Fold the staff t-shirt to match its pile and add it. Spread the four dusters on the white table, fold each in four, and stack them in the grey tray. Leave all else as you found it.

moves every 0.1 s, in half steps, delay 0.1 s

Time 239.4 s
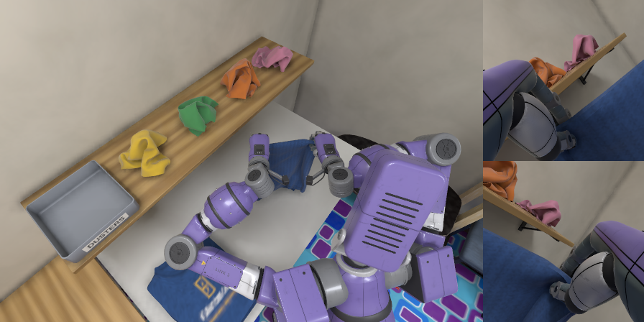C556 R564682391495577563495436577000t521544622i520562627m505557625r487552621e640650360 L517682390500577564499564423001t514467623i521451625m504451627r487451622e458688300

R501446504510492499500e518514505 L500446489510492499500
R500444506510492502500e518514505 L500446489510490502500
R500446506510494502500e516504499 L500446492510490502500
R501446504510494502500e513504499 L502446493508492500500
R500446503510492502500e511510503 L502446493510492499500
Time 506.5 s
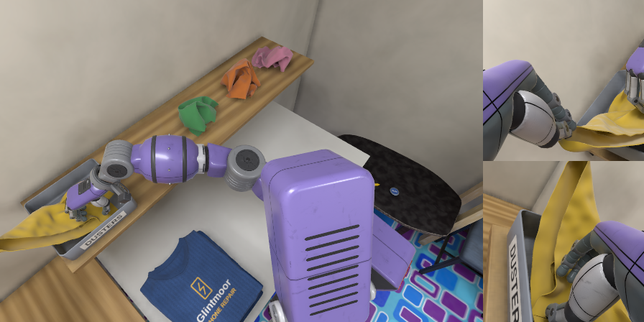C556 R399665317484599494407483467036t515521624i521572625m504572625r487572622e501635335 L369633288491591540521541411000t514455623i521451625m504453626r488453622e424649226

hold
hold
hold
R500502500
R500504500
R500506500
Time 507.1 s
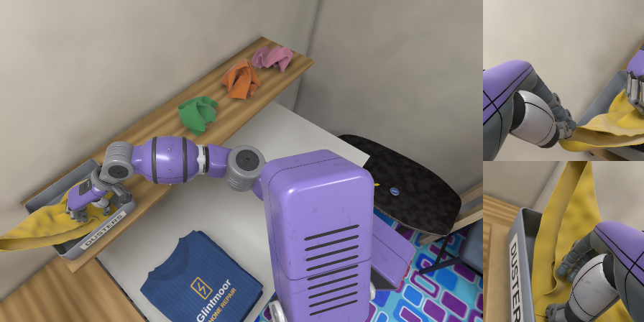C556 R399665317484599494407483467036t515521624i521572625m504572625r487572622e501636335 L369633288491591540521541411000t514455623i521451625m504453626r488453622e424649226

R500506500
R500508500
R500508500
R500508500501500501500
R500506500
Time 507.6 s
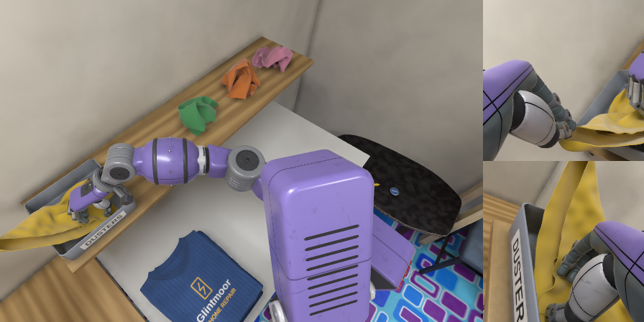C556 R399667317484598494407483468036t515521624i521572625m504572625r487572622e501637336 L369633288491591540521541411000t514455623i521451625m504453626r488453622e424649226

R500506500
R500508500
R500500500
hold
hold
Rt500499500
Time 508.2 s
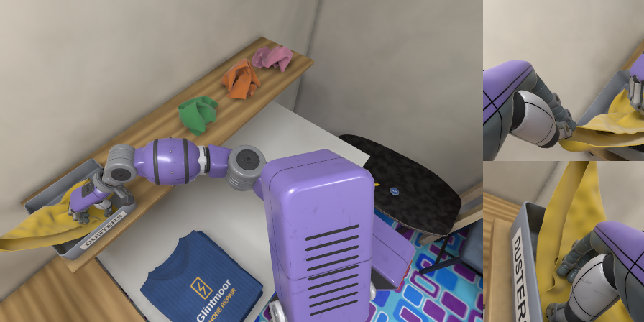C556 R399668317484598494407483467035t515522624i521572625m504572625r487572622e501637336 L369633288491591540521541411000t514455623i521451625m504453626r488453622e424649226

hold
hold
Rt499499501
R500502500
hold
R499504501
Rt500499500
hold
hold
R499504499
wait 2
Rt500501500i500499500m500499500r500499500
R500504500t500506500i500495500m500495500r500494500
R501506501
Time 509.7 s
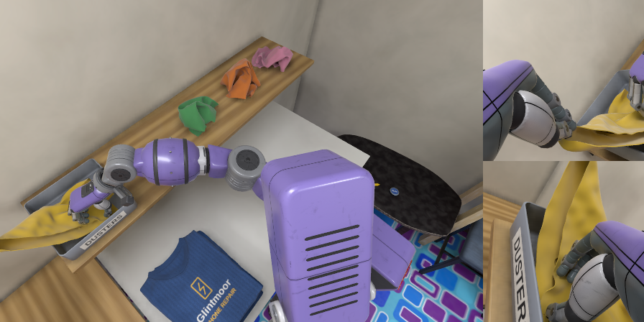C556 R399668317484598494407483467035t515522625i521572625m504572625r487572622e501637336 L369633288491591540521541411000t514455623i521451625m504453626r488453622e424649226

R504506502t500506500i500495500m500495500r500494500
R506506503t500506500i500495500m500495500r500494500
R504506502t500506500i500495500m500495500r500494500
R504504502t500505500i500495500m500495500r500494500
R504506502t500506500i500495500m500495500r500494500
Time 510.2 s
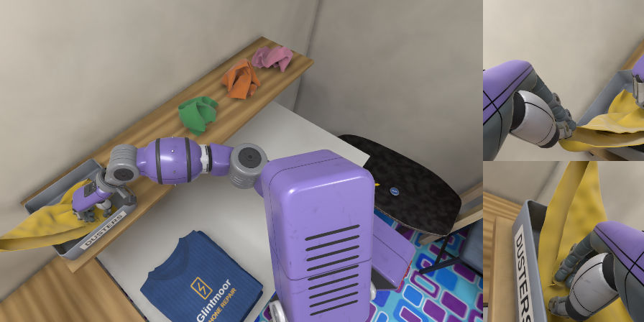C556 R400668317484598494407483468018t515530625i521563625m504563626r487562622e502637338 L369633288491591540521541411000t514455623i521451625m504453626r488453622e424649226

R504506502t500506500i500495500m500494500r500494500
R504506502t500506500i500494500m500494500r500494500
R504506502t500506500i500494500m500494500r500494500
R504506502t500506500i500494500m500494500r500494500
R503506503t500507500i500493500m500494500r500494499
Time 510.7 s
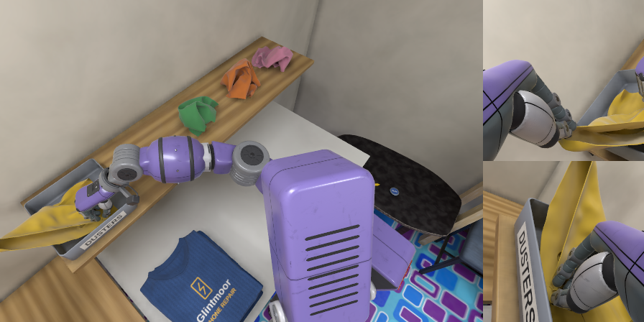C556 R402668318483598494407482467002t515538625i521556626m504555626r487553622e503637340 L369633288491591540521541411000t514454623i521451625m504453626r488453622e424649226

R501506501t500508499i500493499m500494499r500495499
Ri500493498m500495499
R500504500t501512495i499492497m500496498
Rt503528487i498484493m501492496
Rt506542475i497476487m501488493
R499504501t507542474i498474486m501487493
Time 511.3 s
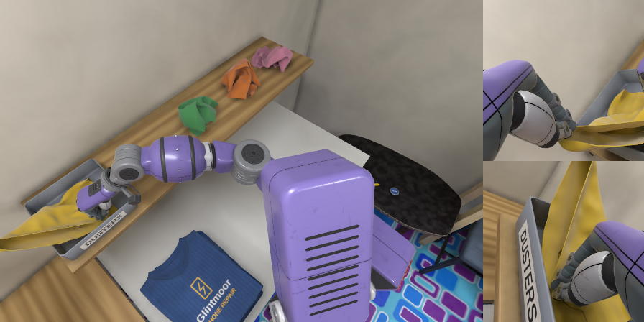C556 R402669318483598494407483467000t514544624i521551626m504549625r487547621e504638341 L369633288491591540521541411000t514454623i521451625m504453626r488453622e424649226

Ri499473485m501487492
hold
hold
hold
Ri497476486
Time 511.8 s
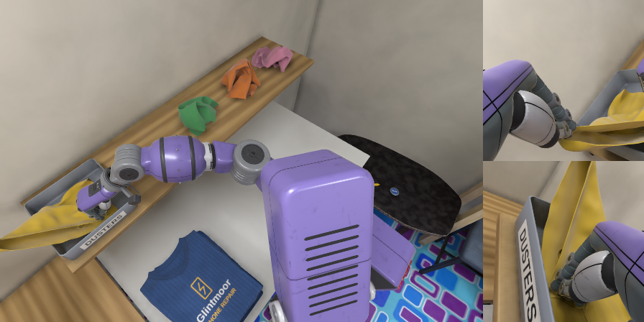C556 R402669318483598494407482467000t513550622i521549625m502549625r487547621e504638341 L369633288491591540521541411000t514454623i521451625m504453626r488453622e424649226

Ri497476487
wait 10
R500498500
R500496500
R499490501
R499484501
R499478501
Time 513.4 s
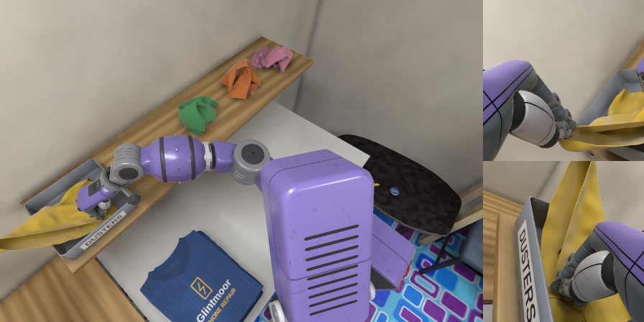C556 R402668318484598494407483467000t512551622i521549625m502549625r487547621e504637341 L369633288491591540521541411000t514454623i521451625m504453626r488453622e424649226

R501476501
R501474501
R501474501500502500500
R503472503499502501500
R506468506499504501500t503493502i500502500m502502500r500504500
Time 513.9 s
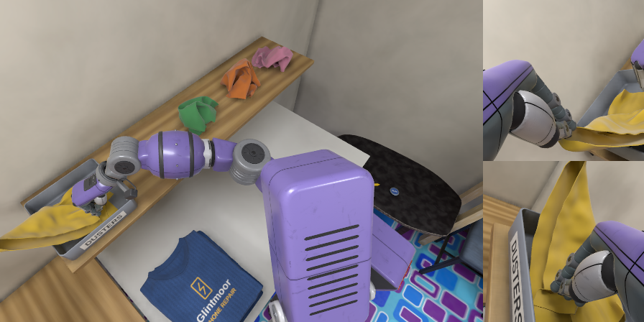C556 R402662319483598494407482468000t512551622i521549625m502549625r487547621e504635339 L369633288491591540521541411000t514454623i521451625m504453626r488453622e424649226

R505464509498504504500t502492502i501502501
R507462507t501495500i501500500m501501500
R506470506499502501500t501508496i500492498m500497499
R504476504499502501500t501505497i499494498m499498499
R500488503t500499499i499498499m499500500
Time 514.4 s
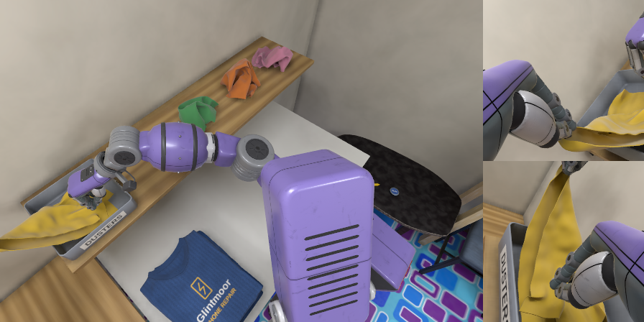C556 R404653320481598494407480470000t514547622i523551626m504550625r487551621e505631340 L369633288491591540521541411000t514454623i521451625m504453626r488453622e424649226

R500494503t500498500i499499500m500501500
R500500500t500499500
hold
Ri500499500
R499504499501498499500t500492501i501505501m499507501r500507501 L503502503
R496508496t500478502i501517502m498519502r500513501 L506506506
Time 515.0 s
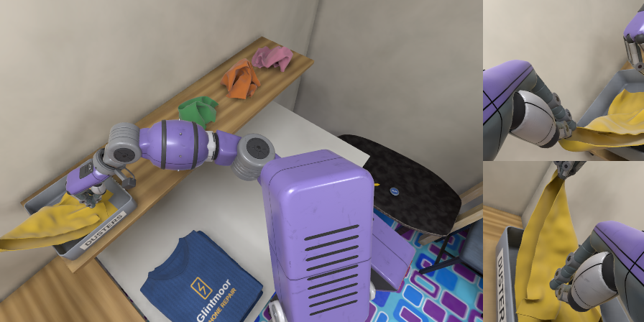C556 R404652321480598493407479471000t514546622i523551626m503550625r487551621e506630340 L369633288491591540521541411000t514454623i521451625m504453626r488453622e424649226

R493512493502496496500t500470501i502524502m499526502r500523501 L507512507497498500500
R489514491503494494500i500524500m500519500r501517500 L510516507
R488514490504492493500i499517498m502511499 L511514509
R489516491503494494500i498511498r500507499 L508514509499498499500
R492516491502496496500t501499500i499503498 L507510507
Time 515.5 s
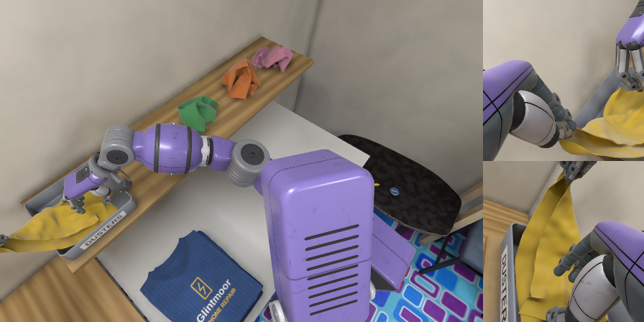C556 R402655319485599495407484466044t513516623i523575628m502576626r488573622e502631335 L371636290490592539522540411000t514454623i521451625m504453626r488453622e424653226

R492516494500498497500t501500501i499500499 L508510509
R490516493501498499500i499498499r500501500 L507508507497500500500
R490518493t501501501i499499499m501499499 L506508506497498500500
R490518493 L504508504
R492518494 L504508504
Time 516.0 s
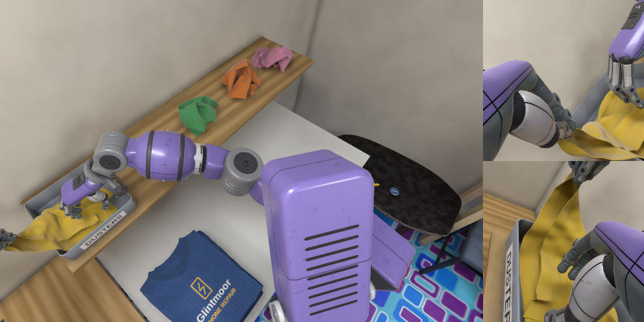C556 R400659317487599495408486464047t514515624i521578626m504578626r488578622e498633331 L373638292490592537523538411000t513454623i521451625m504453626r488453622e424655226

R492512497 L503504503
R494510500 L501504501499498499500
hold
R499502499 L501500501500500500500
hold
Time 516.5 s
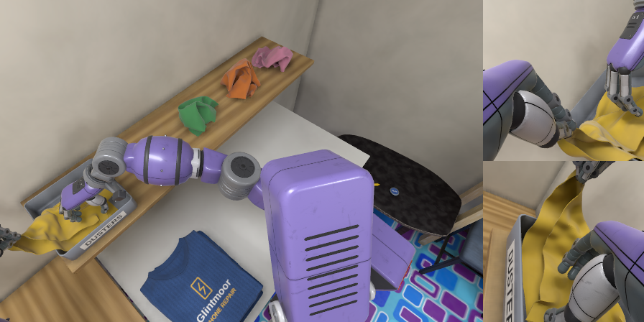C556 R398662316487599495408486464046t515516624i521577625m504577625r488578622e497635329 L374639292490593536525537411000t513454623i521451625m504453626r488453622e424657226

L500500500
hold
hold
R500502500t500498500i500502500m500503500r500502500
R501506499500498497500
R500510497
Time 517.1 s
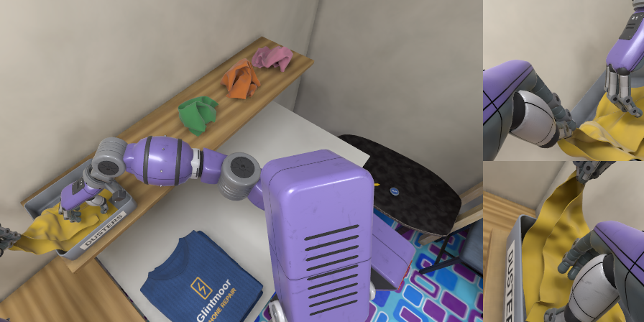C556 R398662316487599495408486464047t515516624i521578625m504578625r488578622e497635329 L374639293490593536524538411000t513454623i521451625m504453626r488453622e424657226

R499512496502496496500
R497514497502496496500
R497514494502496496500
R499512496502498496500
R499508496
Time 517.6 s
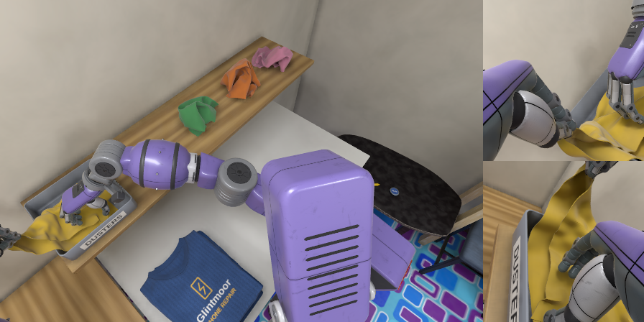C556 R398665315490599496408490461050t515514624i521579625m504580625r488580622e495636325 L374639292490593536524538411000t513454623i521451625m504453626r488453622e424657226

hold
hold
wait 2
R500502500
R500504500
R500506500
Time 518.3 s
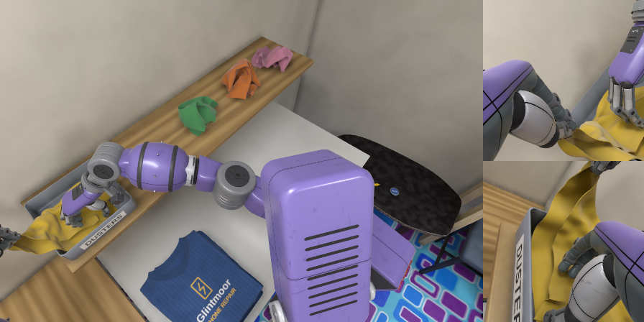C556 R398666315492600496409491461050t515514624i521579625m504580625r488580622e494636324 L374639292490593536524538411000t513454623i521451625m504453626r488453622e424657226

R499506501
hold
R500504500
R500504500
R500506500
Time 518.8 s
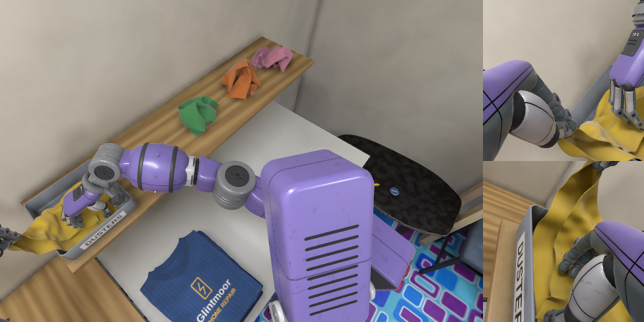C556 R397668315492600496409491461050t515514624i521579625m504580625r488580622e494637324 L374639292490593536524538411000t513454623i521451625m504453626r488453622e424657226

hold
R500504500
R500504500
R500504500
hold
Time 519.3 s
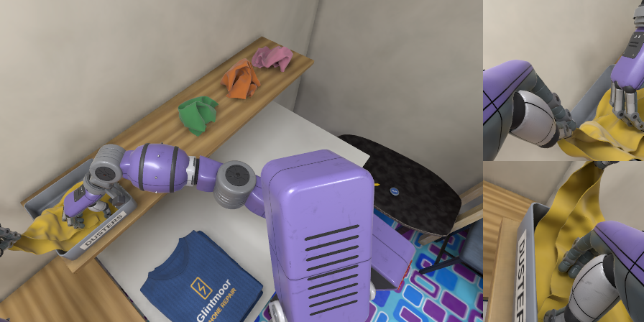C556 R398668315492600496408491461050t514515624i521579625m504580625r488580622e494637325 L374639293490593536524538411000t513454623i521451625m504453626r488453622e424657226

hold
R499504501
Rt501499500 L500500500
hold
R499504499
Rt501499501
hold
R500504500t501505500i500495500m500495500r500495500
R501506501t500505500
R503506503i500495500m500495500r500495500
